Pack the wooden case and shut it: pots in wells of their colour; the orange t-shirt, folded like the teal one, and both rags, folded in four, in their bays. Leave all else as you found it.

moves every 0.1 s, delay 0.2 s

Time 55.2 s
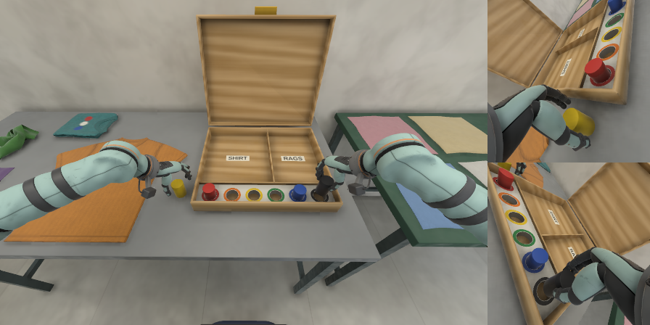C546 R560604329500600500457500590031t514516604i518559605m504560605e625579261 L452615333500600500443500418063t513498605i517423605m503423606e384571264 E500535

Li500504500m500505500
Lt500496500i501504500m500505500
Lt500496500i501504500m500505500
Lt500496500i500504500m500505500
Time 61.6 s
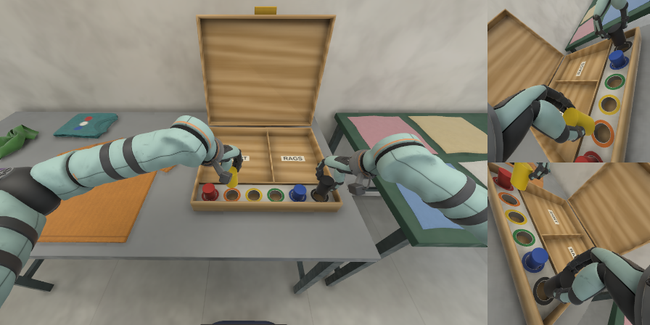C546 R560604329500600500457500590031t513516604i517559606m504560605e624579261 L494596330502600501448502414030t513485604i519443605m504442605e412565291 E500535

L520505497
L512507497
L505509498
L501510499
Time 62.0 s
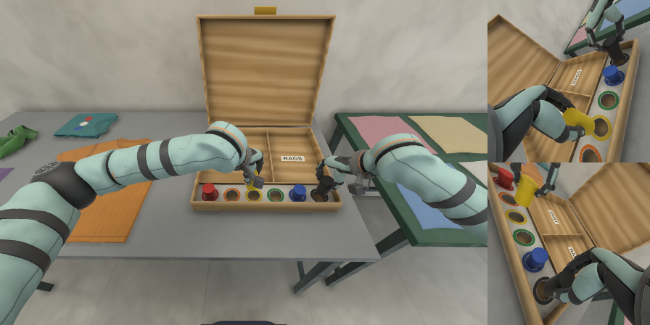C546 R560604329500600500457500590031t513516604i517559606m504560605e624579261 L509598329502600502451503413030t513485604i519443605m504442605e424567295 E500535

L499508499
L499505498
hold
L499499499
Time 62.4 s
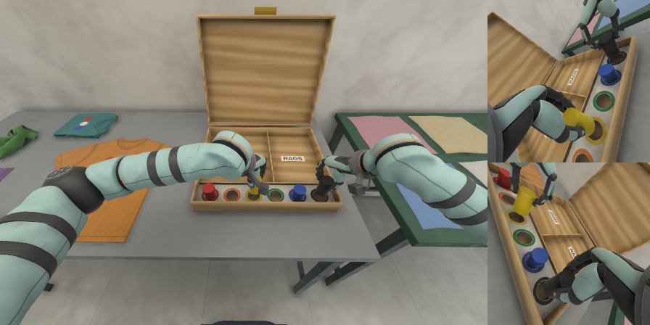C546 R560604329500600500457500590031t513516604i517559606m504560605e624579260 L511603329502600502451503413030t513485604i519443605m504442605e425570295 E500535

hold
hold
hold
Lt502478495i498512496m500510496
hold
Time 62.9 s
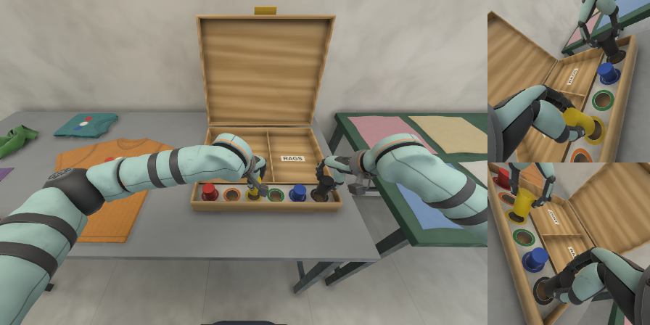C546 R560604329500600500457500590031t513516604i517559606m504560605e624579260 L511603329502600502451503413030t513485604i519443605m504442605e425571295 E500535

L498498499
hold
hold
hold
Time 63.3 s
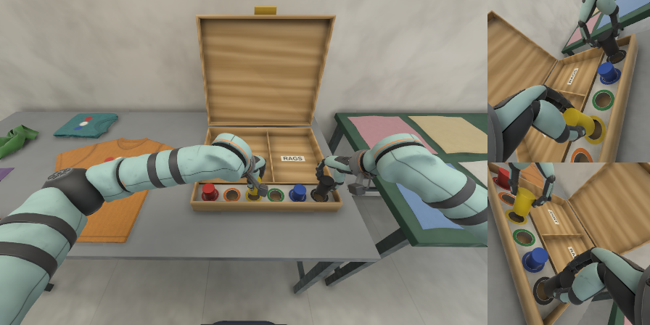C546 R560604329500600500457500590031t513516604i517559606m504560605e624579260 L511603329502600502451503413030t514485604i517443605m503442605e425571295 E500535

L499499498
R499499499
R499500499 L499501499
R499502499 L500502499
R499503499 L500503498
